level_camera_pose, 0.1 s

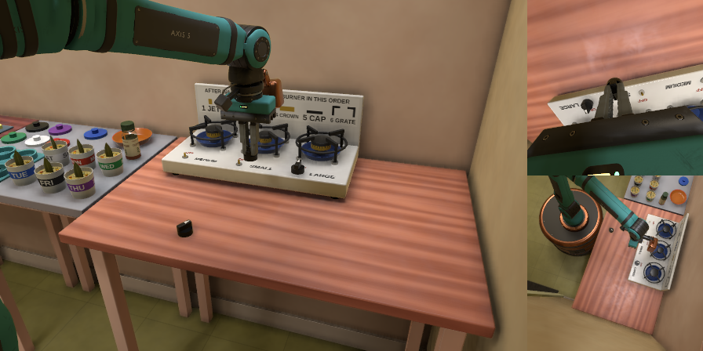R -40 393 846, 1 100 -1, -94 1 33, 9. Camera 522, -1 48 88, 100 2 0
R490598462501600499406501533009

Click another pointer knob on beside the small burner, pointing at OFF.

R484596475500600500402500519000
